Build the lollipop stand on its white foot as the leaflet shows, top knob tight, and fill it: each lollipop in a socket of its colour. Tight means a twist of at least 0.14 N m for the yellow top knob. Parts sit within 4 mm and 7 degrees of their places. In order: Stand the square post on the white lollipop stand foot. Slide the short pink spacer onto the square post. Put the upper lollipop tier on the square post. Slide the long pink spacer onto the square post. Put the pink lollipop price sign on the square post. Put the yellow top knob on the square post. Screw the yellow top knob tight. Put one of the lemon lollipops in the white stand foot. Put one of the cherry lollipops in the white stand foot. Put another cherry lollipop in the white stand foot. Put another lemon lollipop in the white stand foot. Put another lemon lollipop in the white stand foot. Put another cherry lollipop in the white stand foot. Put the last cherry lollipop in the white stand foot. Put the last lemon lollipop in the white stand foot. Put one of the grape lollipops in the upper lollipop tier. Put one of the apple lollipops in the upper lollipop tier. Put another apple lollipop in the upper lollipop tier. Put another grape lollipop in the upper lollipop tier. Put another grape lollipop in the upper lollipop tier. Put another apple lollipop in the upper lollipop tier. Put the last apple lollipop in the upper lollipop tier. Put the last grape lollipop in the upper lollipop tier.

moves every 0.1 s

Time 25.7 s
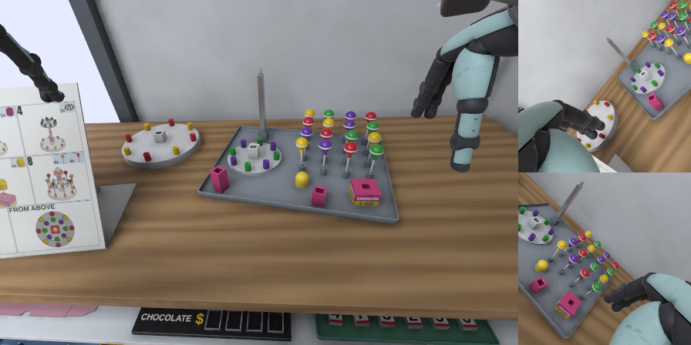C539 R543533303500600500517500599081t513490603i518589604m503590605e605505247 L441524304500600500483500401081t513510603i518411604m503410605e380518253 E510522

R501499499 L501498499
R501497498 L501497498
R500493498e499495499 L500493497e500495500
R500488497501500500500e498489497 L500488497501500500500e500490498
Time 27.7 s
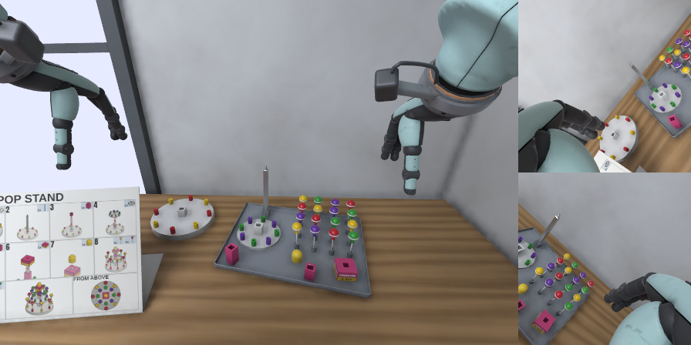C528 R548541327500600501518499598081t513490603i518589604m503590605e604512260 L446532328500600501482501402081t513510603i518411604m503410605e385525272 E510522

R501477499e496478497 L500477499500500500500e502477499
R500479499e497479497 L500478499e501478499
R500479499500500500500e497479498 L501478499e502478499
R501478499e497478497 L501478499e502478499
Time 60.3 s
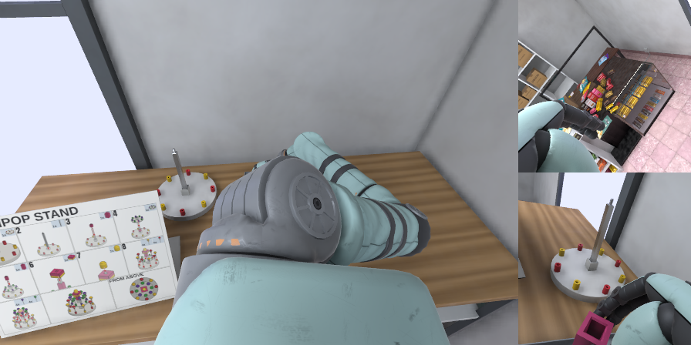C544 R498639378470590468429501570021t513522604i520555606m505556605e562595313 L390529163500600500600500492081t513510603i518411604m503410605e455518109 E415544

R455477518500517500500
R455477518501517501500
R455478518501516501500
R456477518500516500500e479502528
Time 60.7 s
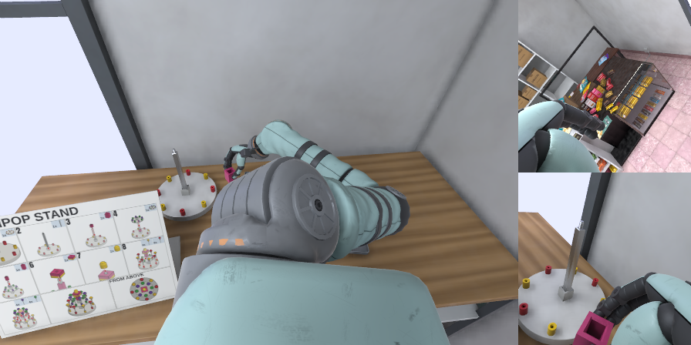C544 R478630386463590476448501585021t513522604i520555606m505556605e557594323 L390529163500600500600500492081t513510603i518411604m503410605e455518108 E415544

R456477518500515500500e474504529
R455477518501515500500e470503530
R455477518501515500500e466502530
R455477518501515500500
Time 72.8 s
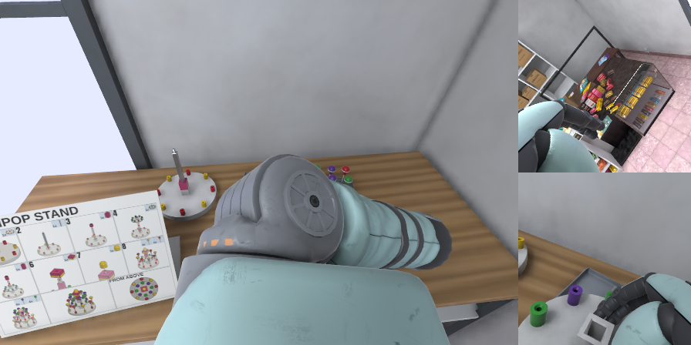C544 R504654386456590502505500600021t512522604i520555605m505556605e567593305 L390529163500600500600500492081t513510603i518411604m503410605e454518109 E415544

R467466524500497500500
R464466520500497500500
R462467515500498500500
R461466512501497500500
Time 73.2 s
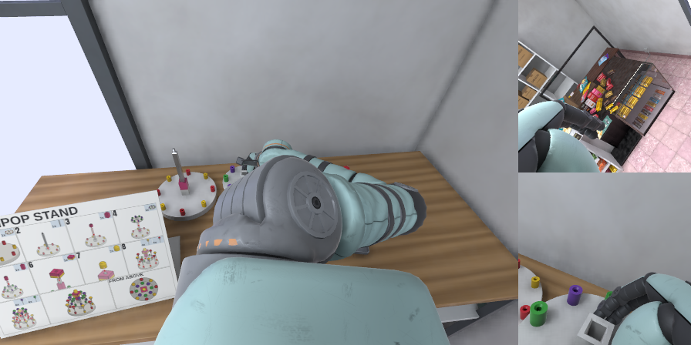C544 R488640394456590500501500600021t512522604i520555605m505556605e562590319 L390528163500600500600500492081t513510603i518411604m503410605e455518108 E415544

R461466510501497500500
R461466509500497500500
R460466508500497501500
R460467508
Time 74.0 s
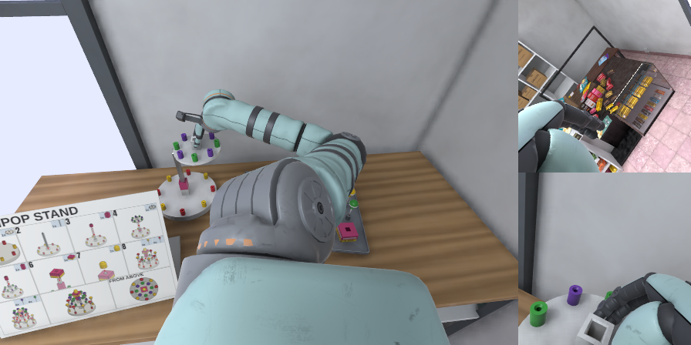C544 R453613401456590497493500600021t512522604i520555605m505556605e543582345 L390529163500600500600500492081t513510603i518411604m503410605e455518108 E415544

R459474505
R460480505500498501500
R469493504
R480506503501499500500t503513496e483498507
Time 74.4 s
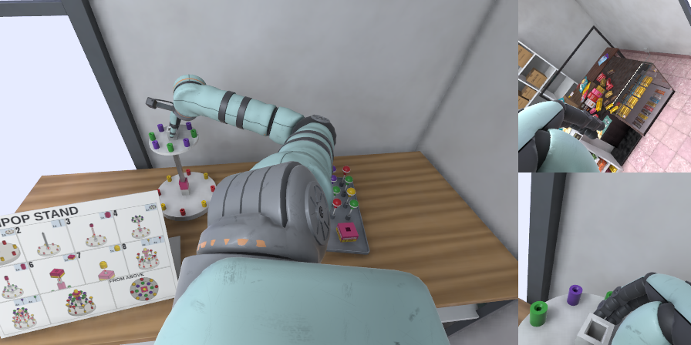C544 R438608403456590496491500600021t512522604i520555605m505556605e529578354 L390529163500600500600500492081t513510603i518411604m503410605e455518108 E415544

R490512501
R498512499
R501506499
R502500499
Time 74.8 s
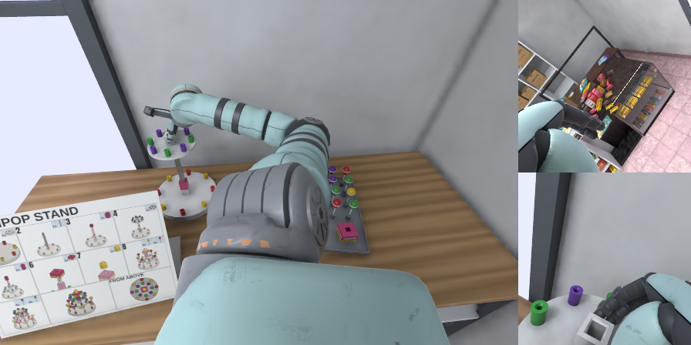C544 R436613404456590496490500600021t513522604i520555605m505556605e526579354 L390529163500600500600500492081t513510603i518411604m503410605e455518108 E415544

hold
hold
hold
hold
R501498498
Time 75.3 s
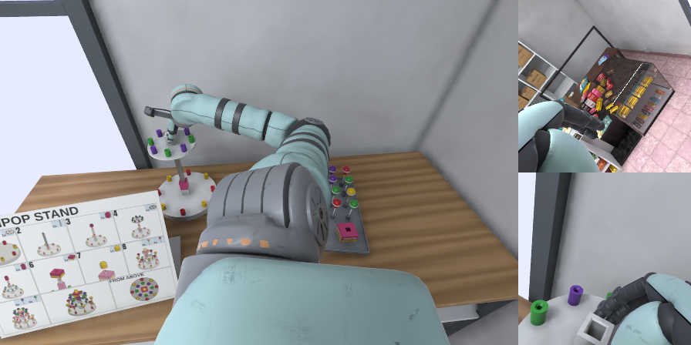C544 R436613404456590496490500600021t513522604i520555605m505556605e527579354 L390529163500600500600500492081t513510603i518411604m503410605e455518108 E415544

R502497498
hold
hold
R500498498
Rt501513497
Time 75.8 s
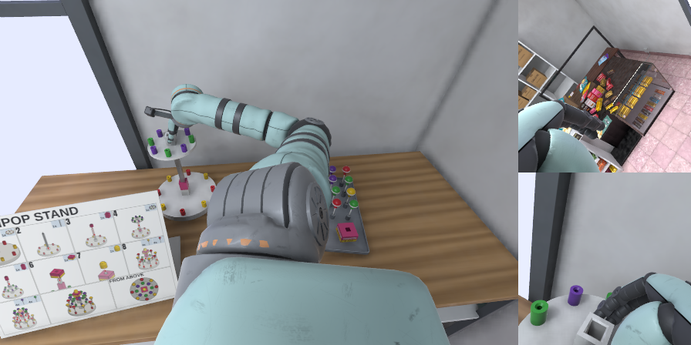C544 R436613403456590496490500600021t513522604i520555605m505556605e527579354 L390529163500600500600500492081t513510603i518411604m503410605e455518108 E415544

R501499499
R501501499500499501500
R501503499
R501503499501499501500
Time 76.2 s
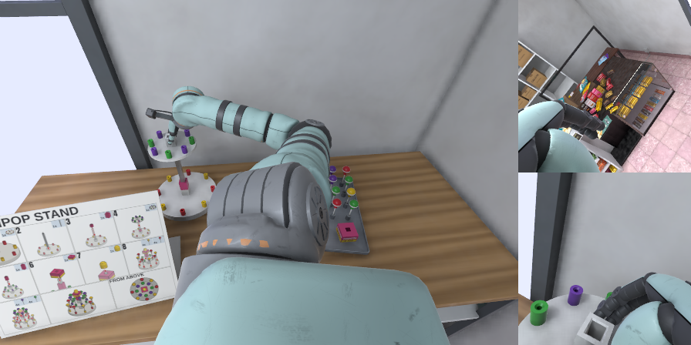C544 R436614403456590496489500599021t513522604i520555605m505556605e527580354 L390529163500600500600500492081t513510603i518411604m503410605e455518108 E415544

R501503498
R501503498500500501500
R501503499
R501504499
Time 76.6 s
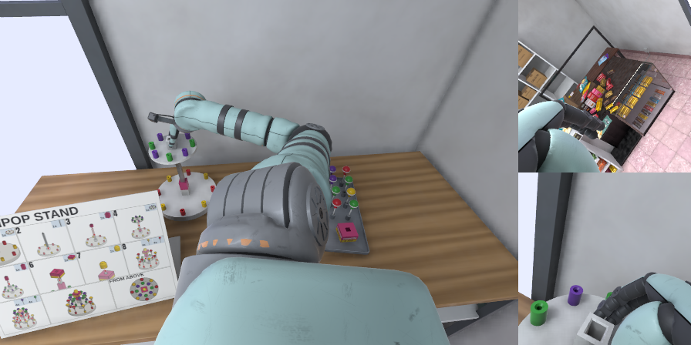C544 R436616403455589496489499599021t513522604i520555605m505556605e527582353 L390529163500600500600500492081t513510603i518411604m503410605e455518108 E415544

R501504499
R501503499
R500503499
R500503499
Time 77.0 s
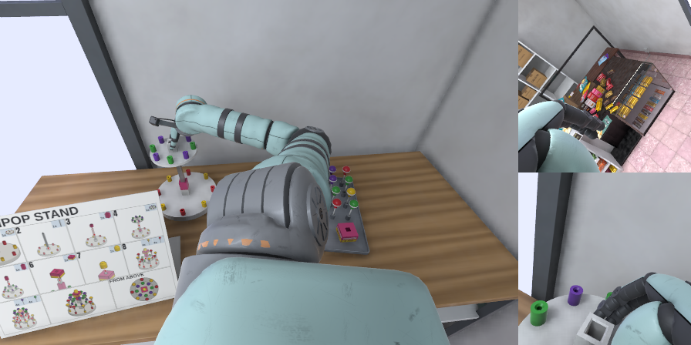C544 R436619403455589496489499599021t513522604i520555605m505556605e527584352 L390529163500600500600500492081t513510603i518411604m503410605e455518108 E415544

R501503499
R501502499
hold
hold
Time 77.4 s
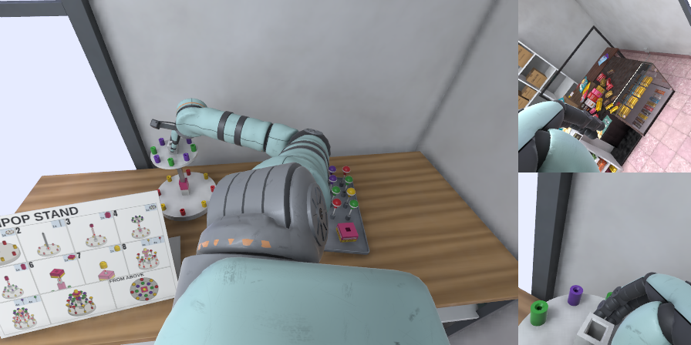C544 R436621403455589496489499599021t513522604i520555605m505556605e527584352 L390529163500600500600500492081t513510603i518411604m503410605e455518108 E415544

hold
R501506499
R501516499
R501523499
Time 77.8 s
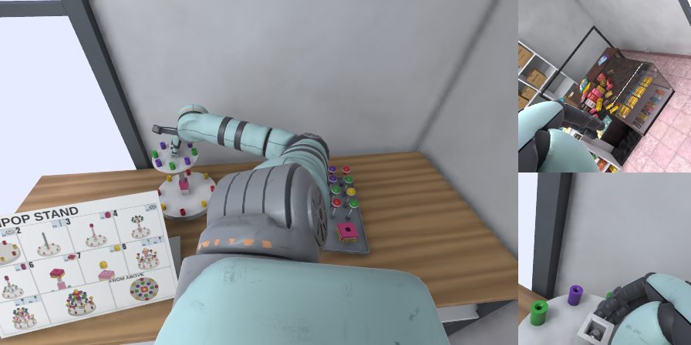C544 R436626403455589496489499599021t513522604i520555605m505556605e527587351 L390529163500600500600500492081t513510603i518411604m503410605e455518108 E415544

R501528499
R501531499
R500532499
R501531499
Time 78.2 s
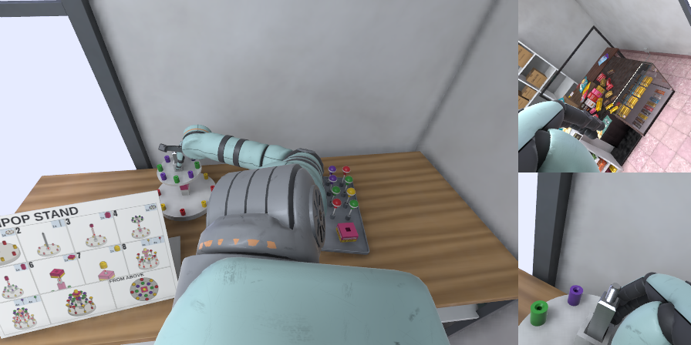C544 R436641403455589496489499599021t513522604i520555605m505556605e524594348 L390529163500600500600500492081t513510603i518411604m503410605e455518108 E415544

R501529499500501501500
R501522499t500514497m500495499
R501515499t500510497i499494498m500496499
R501507499t500503499i500498499m500499499
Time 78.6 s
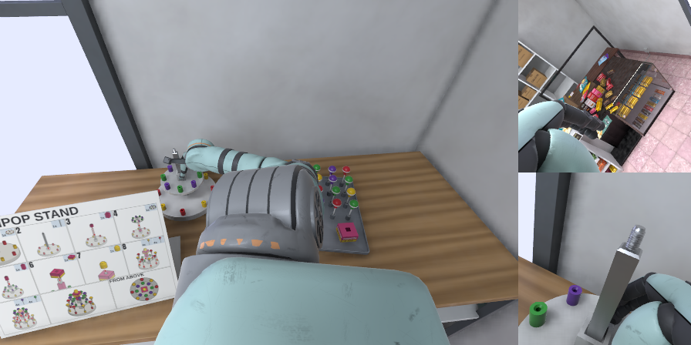C544 R436651403454589496490499599022t512521604i520555605m506556605e522599345 L390529163500600500600500492081t513510603i518411604m503410605e455518108 E415544

Rt501499500i500501500m500500499
Rt501499500i500502500m500501500
Rt501498500i500502500m500502500
Rt501498500i500502500m500502500
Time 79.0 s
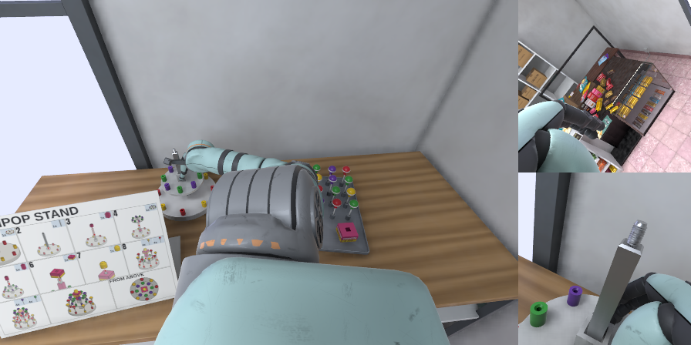C544 R436651403454589496490499599026t513519604i520558605m506558605e522600344 L390529163500600500600500492081t513510603i518411604m503410605e455518108 E415544

Rt500495500i500506500m500506500
Rt500496500
hold
Rt500499500
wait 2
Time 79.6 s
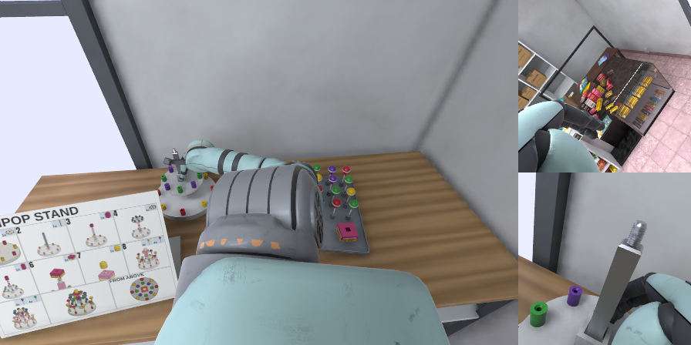C544 R436651403454589496490499599036t513515604i520563605m506563605e522600344 L390529163500600500600500492081t513510603i518411604m503410605e455518108 E415544

R504490500
R510482499t500498500i500502500m500502500
R517481494500502500500e520490500
R523484487500505500500e525494494
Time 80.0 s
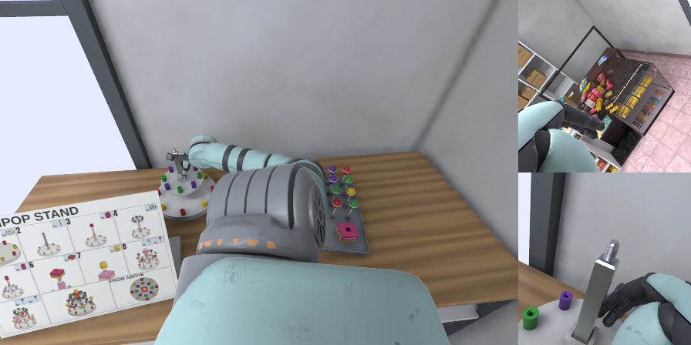C544 R440646402454589497491499600038t513514604i520565605m506565605e527597345 L390529163500600500600500492081t513510603i518411604m503410605e455518108 E415544

R532491478500508499500
R539498470500510499500
R542503467500512500500
R543507466499513500500
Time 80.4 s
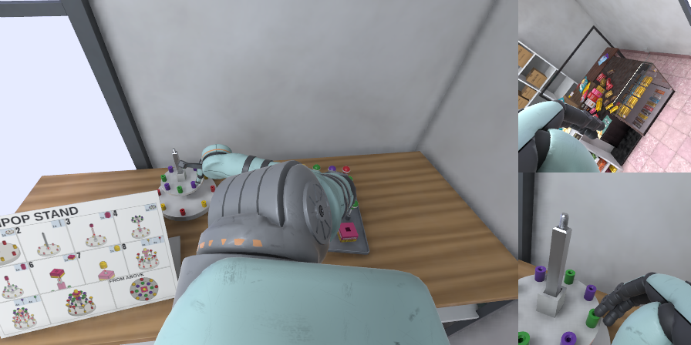C544 R456644391455589504506499600039t513513604i520565605m506565605e541600334 L390529163500600500600500492081t513510603i518411604m503410605e455518108 E415544

R542509465499513499500e529511459
R542511465500513499500e526509457
R541512466500513499500e524508454
R540513466499513500500e521506452
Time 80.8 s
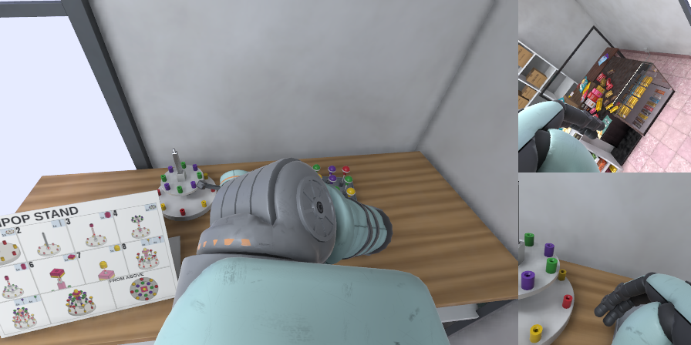C544 R474649377457589512525499597039t513513604i520565605m506565605e553604315 L390529163500600500600500492081t513510603i518411604m503410605e455518109 E415544

R541514465499513500500e519502450
R540514466499513499500e516499450
R535513470499511499500e514494460
R528514475499508499500e514489476
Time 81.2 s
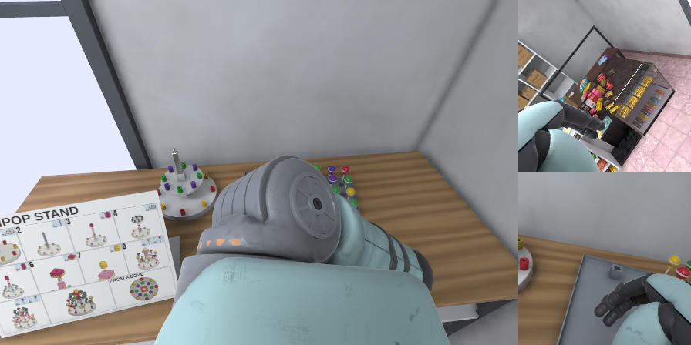C544 R492655363460590519543500590039t513513604i520565605m506565605e561603295 L390529163500600500600500492081t513510603i518411604m503410605e455518109 E415544

R517514485500505499500e508493488
R506512495
R500507499499501500500
hold
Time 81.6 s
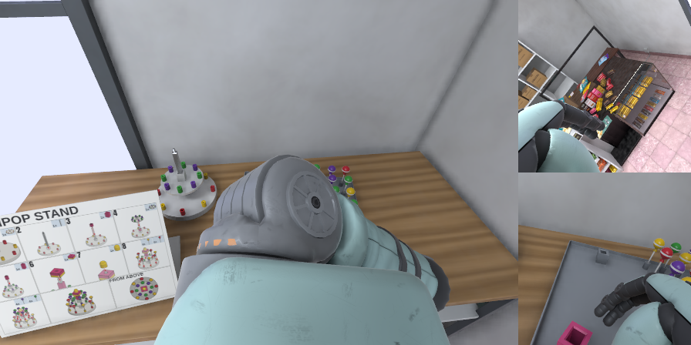C544 R496660359461590521547500588039t513513604i520565605m506565605e563602291 L390529163500600500600500492081t513510603i518411604m503410605e455518109 E415544

R500499501
hold
hold
hold
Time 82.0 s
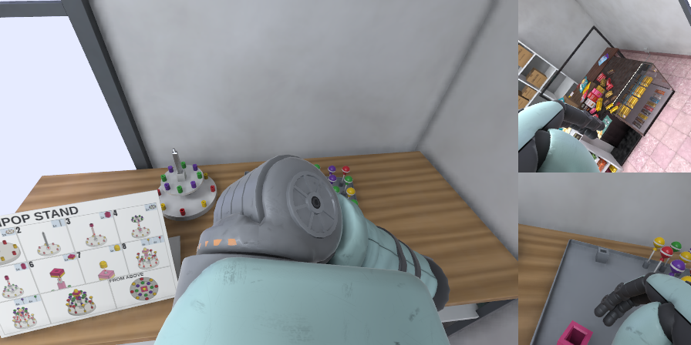C544 R496660359461590521548500588039t513513604i520565605m506565605e563602291 L390529163500600500600500492081t513510603i518411604m503410605e455518109 E415544

R499500501
R499500502
hold
hold
hold
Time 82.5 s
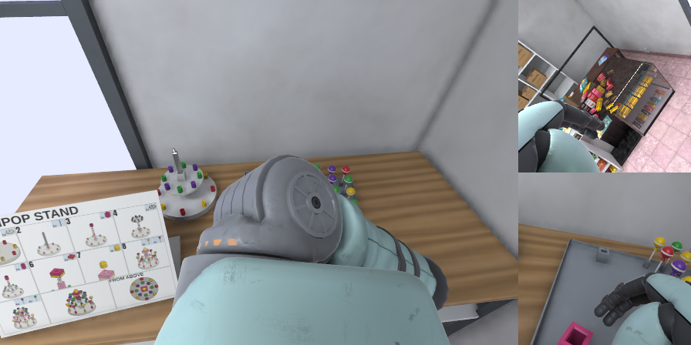C544 R496660360462590521548500588039t513513604i520565605m506565605e563602292 L390529163500600500600500492081t513510603i518411604m503410605e455518109 E415544

R497504501
R495510502t500503500i500497500m500497500
R493514504t500505500i500495500m500495500
R493515504t500505500i500495500
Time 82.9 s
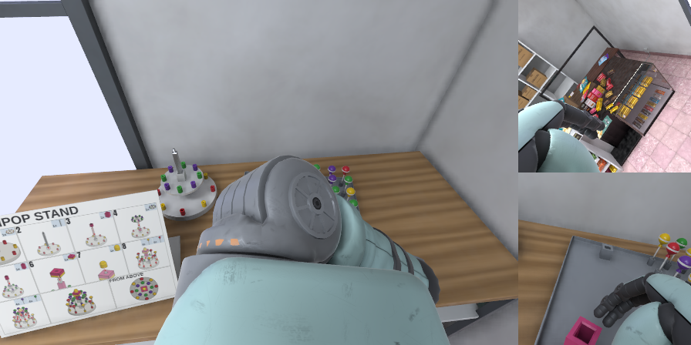C544 R494664361461590521547500588035t513515604i520563605m506563605e560605292 L390529163500600500600500492081t513510603i518411604m503410605e455518109 E415544

R494511503t500505500i500495500m500495500
R497506502t500504500i500495500m500495500
R499502501t500504500i500495500m500495500
Rt500504500i500495500m500495500
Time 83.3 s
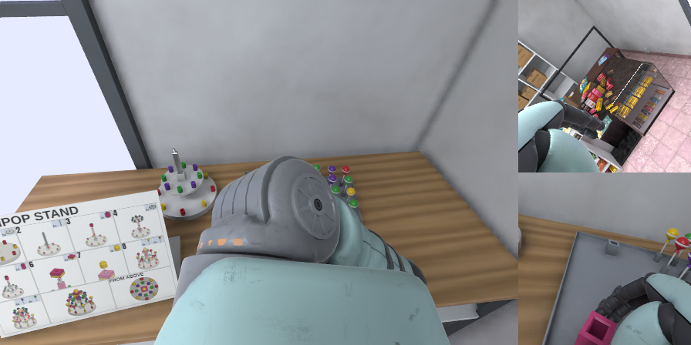C544 R493668361462590521547500588024t513520604i520557605m506557605e558607293 L390529163500600500600500492081t513510603i518411604m503410605e455518109 E415544

Rt499500500i500499500m499500500
Rt500505499i500498499m499498499
Rt501511497i499496498m500496498
Rt501514496i499494498m500494497
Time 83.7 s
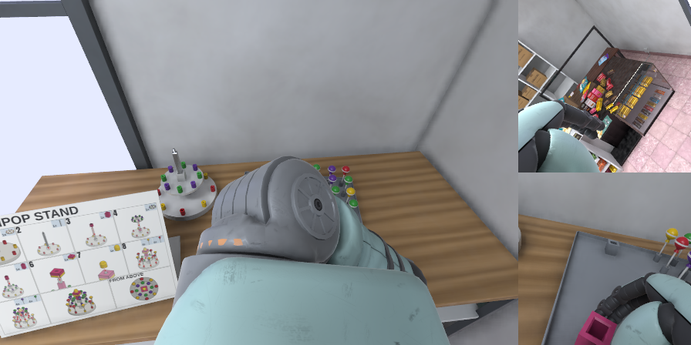C544 R493668361462590521547500588023t513521604i520556605m505556605e558607293 L390529163500600500600500492081t513510603i518411604m503410605e455518109 E415544

R499498500m500494498e501499502
R497490502i499493498m500493498e503497505
R494481505500498500500t501512497
R486473512500495500500
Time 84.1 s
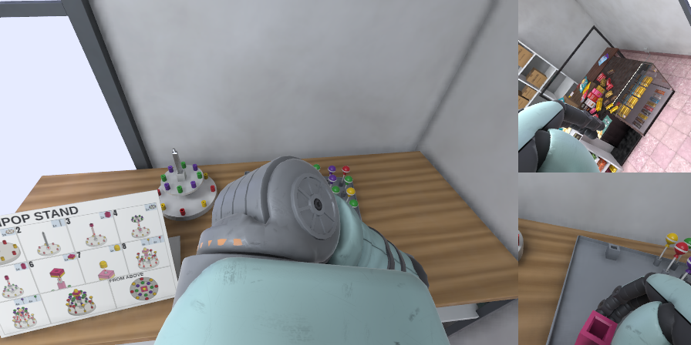C544 R492664362461590520546500589021t513522604i520556605m506556605e559606295 L390529163500600500600500492081t513510603i518411604m503410605e455518109 E415544

R477468519500493500500
R470465523500491500500e493496537
R467465525499490500500e490494543
R466465526499490500500e487493543
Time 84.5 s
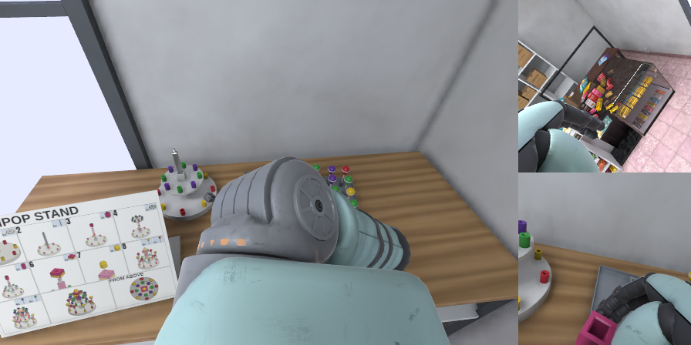C544 R479650371459590515535501594021t513522604i520556605m506556605e556604310 L390529163500600500600500492081t513510603i518411604m503410605e455518109 E415544

R466464526499489501500e485491543
R467464525499489501500e484487543
R467464525500489500500
R468464525500489500500
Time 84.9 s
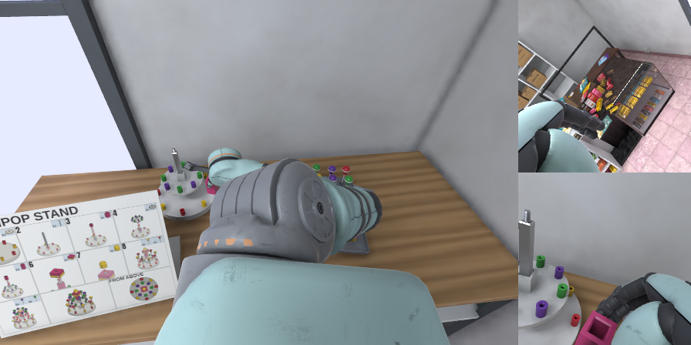C544 R465634382457590506519502598021t513522604i520556605m506556605e548599329 L390528163500600500600500492081t513510603i518411604m503410605e455518108 E415544

R468464525499489500500
R467464525500489500500
R467464525500490500500
R467464525500490500500
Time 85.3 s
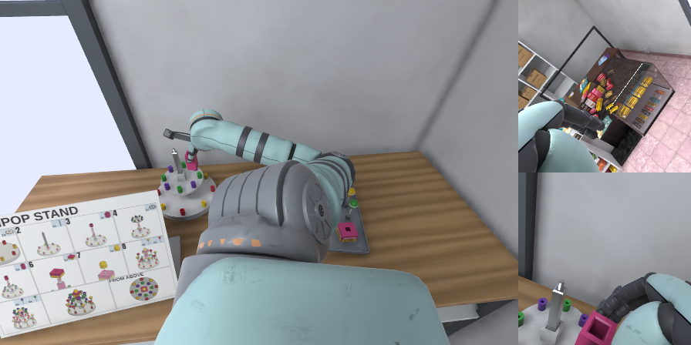C544 R450620393457590498503503600021t513522604i520556605m506556605e537590344 L390528163500600500600500492081t513510603i518411604m503410605e455518108 E415544

R468465524500491500500
R472471522500492500500
R477479518500494500500
R486493510500497501500
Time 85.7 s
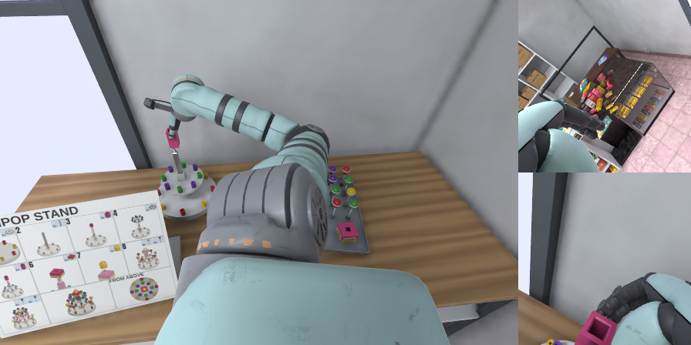C544 R437608403458591492490504599021t513522604i520556605m506556605e525582354 L390529163500600500600500492081t513510603i518411604m503410605e455518108 E415544

R495505504500499501500
R499505500
R501501499501500500500
hold
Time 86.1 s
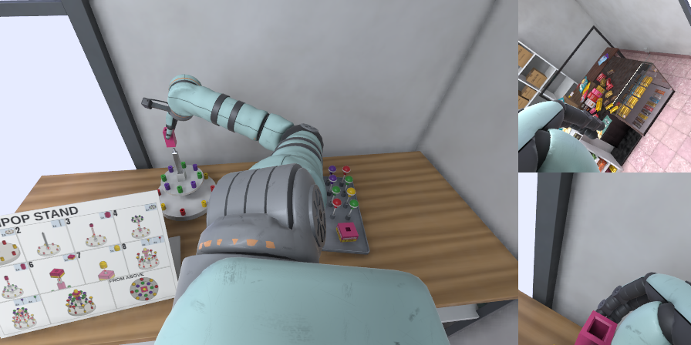C544 R435609404458590492489504599021t513522604i520556605m506556605e523583354 L390529163500600500600500492081t513510603i518411604m503410605e455518108 E415544

hold
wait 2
R501498498
hold
R501497498
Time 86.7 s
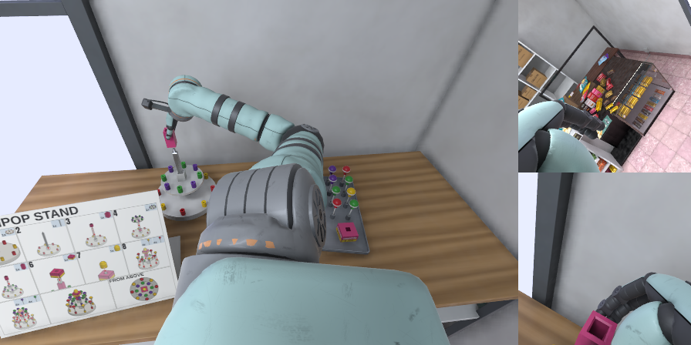C544 R436610404458590492489504599021t513522604i520556605m506556605e524583354 L390529163500600500600500492081t513510603i518411604m503410605e455518108 E415544

hold
R501498499
hold
R501500499
R501502499
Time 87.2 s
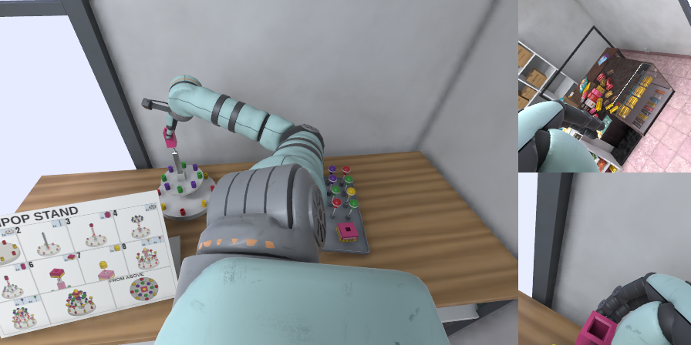C544 R436609404458590492489504599021t513522604i520556605m506556605e524583354 L390529163500600500600500492081t513510603i518411604m503410605e455518108 E415544

R501503499501499499500
R501503499
R501503499
R500504499
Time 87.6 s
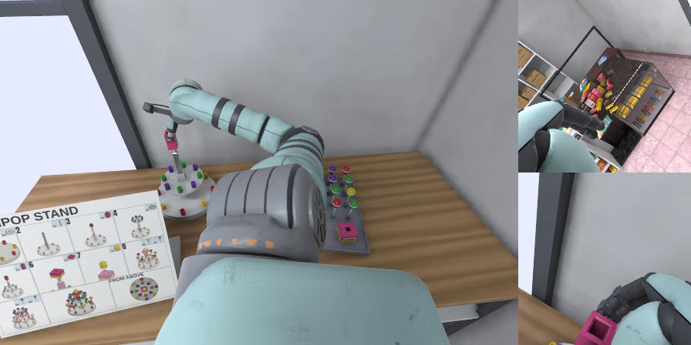C544 R436612403459591492488503599021t513522604i520556605m506556605e524584353 L390529163500600500600500492081t513510603i518411604m503410605e455518108 E415544

R500504499
R501503499
R501503499
R501504499
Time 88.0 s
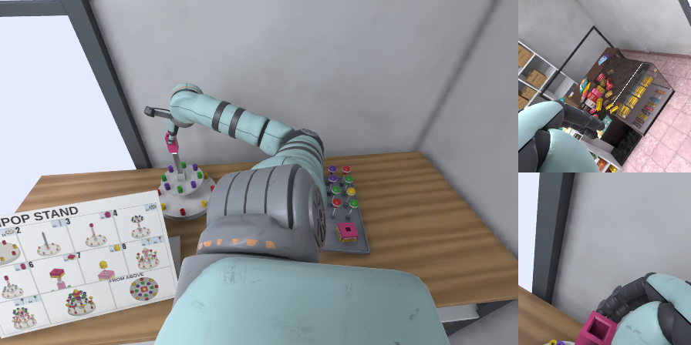C544 R436614403459591492488503599021t513522604i520556605m506556605e524585353 L390529163500600500600500492081t513510603i518411604m503410605e455518108 E415544

R501504499
R500503499
R500503499
R501504499
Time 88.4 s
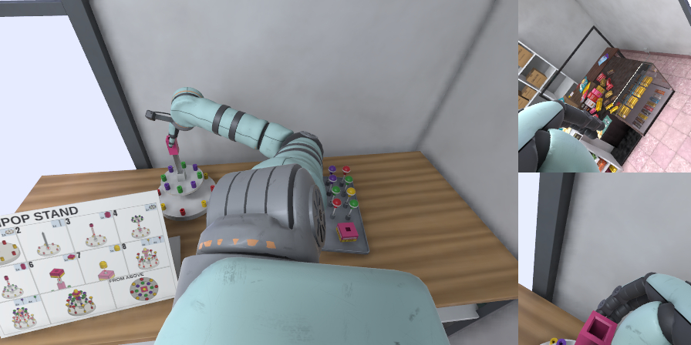C544 R436617403459591492488503599021t513522604i520556605m506556605e524586352 L390529163500600500600500492081t513510603i518411604m503410605e455518108 E415544

hold
hold
hold
R500506499
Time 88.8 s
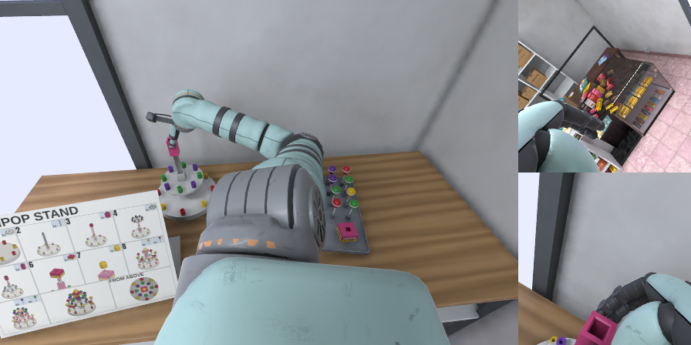C544 R436618403459591492488503599021t513522604i520556605m506556605e524587352 L390529163500600500600500492081t513510603i518411604m503410605e455518108 E415544

R500514499501500499500
R500521499
R501526499
R501527500
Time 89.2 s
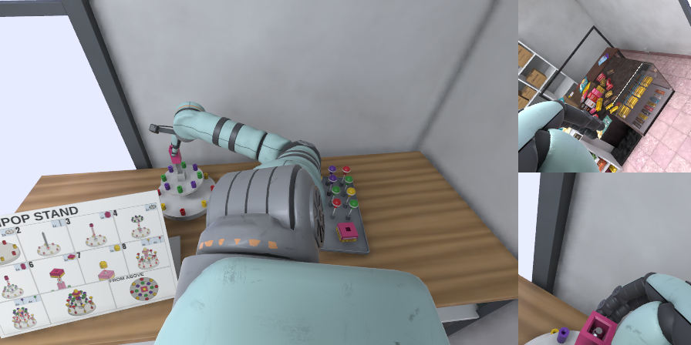C544 R436627403460591493488503599021t513522604i520556605m506556605e523591350 L390529163500600500600500492081t513510603i518411604m503410605e455518108 E415544

R500526499
R501521499
R501513499t501509498i500495499m499495498
R500506499t500503500i500498500m500498500
